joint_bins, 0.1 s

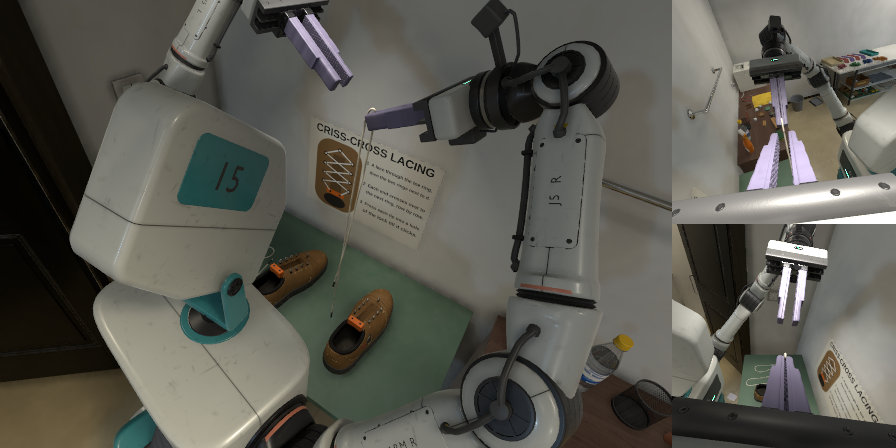R joints 154 27 -107 57 -4 87 143, 365 -25 671, 2 86 -52, 100 -1 2, 2. L joints 145 24 -83 41 -22 100 151, 362 59 707, 0 -86 -50, -100 0 0, 16. Torso joints 300. Base. Camera -52 -315 924, 56 46 -68, 70 -71 9

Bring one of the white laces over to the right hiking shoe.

129 123 126 116 120 138 121 0 124 134 127 138 127 125 126 33 128 128 128 128
